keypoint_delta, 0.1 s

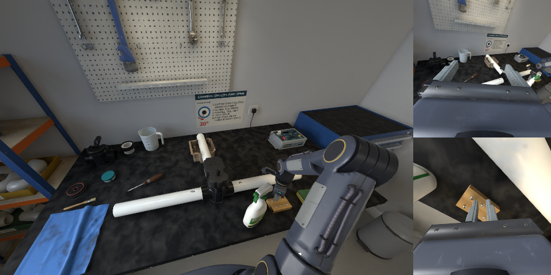R 364 697 411, 6 100 -4, 54 0 84, 18. L -424 240 135, 27 19 95, 96 -10 -25, 110. Base. Camera 744, 0 60 80, 100 0 0

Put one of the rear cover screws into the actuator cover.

R500507499502500500502500500 L500500500
